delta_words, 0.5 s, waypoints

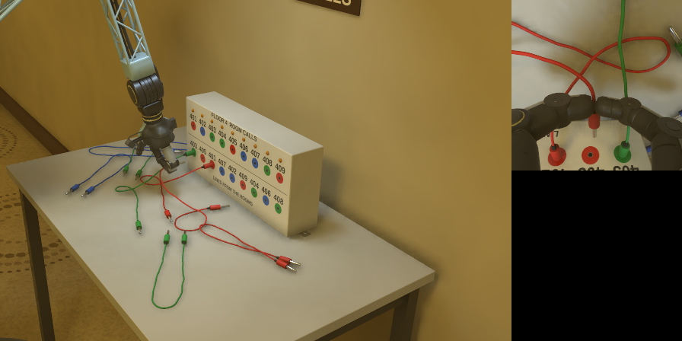R -252 818 1717, 16 97 19, -58 -7 81, 0, tips 0 -15 157, 30 124 157, 0 8 160, -30 121 160. Base. Camera 888, 1 43 90, 100 -3 0

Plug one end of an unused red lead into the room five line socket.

R right 8 up 1 away 2 tipaway 0t500503499i500500500m500496498r500499501 B500500500
